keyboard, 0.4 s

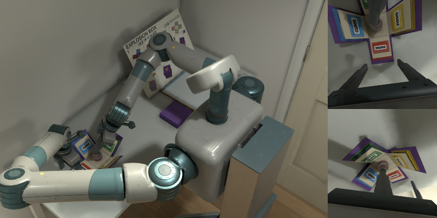R -299 1374 1046, -47 88 -4, 9 0 -100, 0. L -390 1389 933, 0 100 0, 77 0 -64, 111. Base. Camera 1431, 0 73 68, 100 0 0

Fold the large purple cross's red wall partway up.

L> w2
